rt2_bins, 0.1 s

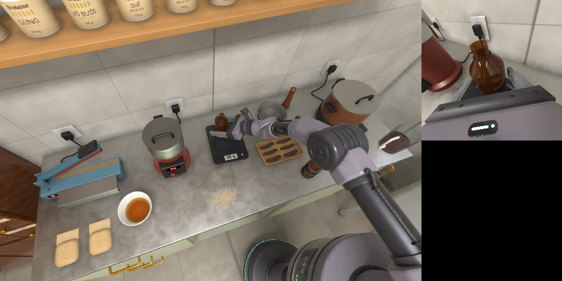R 650 -401 77, 86 0 -50, 0 -100 0, 82. Camera 439 94 864, 22 -45 -87, -89 -45 0

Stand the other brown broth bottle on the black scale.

0 126 128 129 128 128 128 65
